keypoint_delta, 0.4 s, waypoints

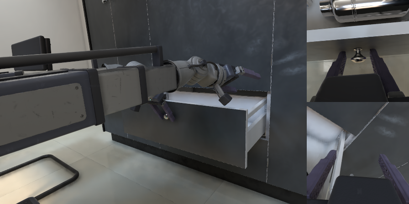R 291 132 683, 80 30 53, 60 -54 -60, 80. L 29 258 778, 38 82 43, 75 0 -67, 44. Camera 357, -2 24 97, 100 9 0

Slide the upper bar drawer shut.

R500500500500499500500500500 L559499568497500503504500496
